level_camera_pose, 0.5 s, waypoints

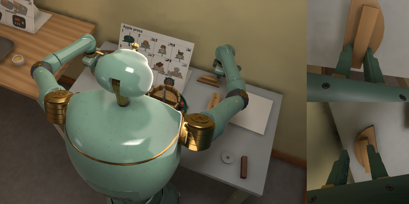R 341 1157 938, 8 98 19, -37 21 -90, 30. L -352 1165 990, -1 100 1, -44 0 -90, 19. Base. Camera 2015, -2 84 55, 100 2 0
R585789484508598519463521410030 L412791498499600501456500410019 B500500500

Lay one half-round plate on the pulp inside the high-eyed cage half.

L430773453499600500457499409000
